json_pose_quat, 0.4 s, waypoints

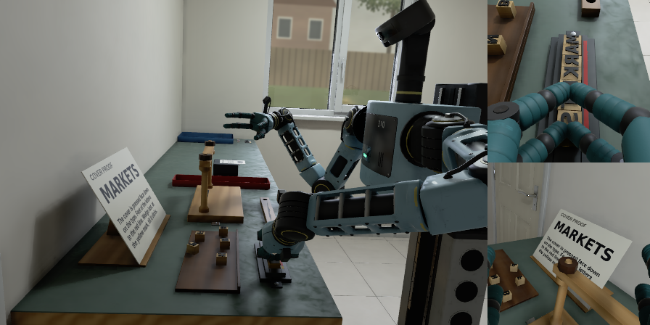R 453 -280 283, 67 74 -7, 74 -65 19, 112, tips 19 -66 131, 19 66 131, -19 66 131, -19 -66 131. L 384 166 61, 4 -79 -62, -100 -5 0, 0, tips 19 7 131, 19 -5 131, -19 -8 131, -19 5 131. Base. Camera 496 932 403, -4 -98 -19, -100 3 5
{"right": {"position": [0.453, -0.280, 0.283], "rotation": [0.217, -0.638, -0.359, -0.646], "gripper": 0.112, "thumb": [0.019, -0.066, 0.131], "index": [0.019, 0.066, 0.131], "middle": [-0.019, 0.066, 0.131], "ring": [-0.019, -0.066, 0.131]}, "left": {"position": [0.384, 0.166, 0.061], "rotation": [0.302, 0.651, -0.620, 0.317], "gripper": 0.000, "thumb": [0.019, 0.007, 0.131], "index": [0.019, -0.005, 0.131], "middle": [-0.019, -0.008, 0.131], "ring": [-0.019, 0.005, 0.131]}, "base": [0.000, 0.000, 0.000]}

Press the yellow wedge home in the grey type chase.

{"left": {"position": [0.384, 0.165, 0.051], "rotation": [0.302, 0.651, -0.620, 0.316], "thumb": [0.019, 0.004, 0.130], "index": [0.019, 0.000, 0.129], "middle": [-0.019, -0.003, 0.129], "ring": [-0.019, 0.001, 0.129]}}
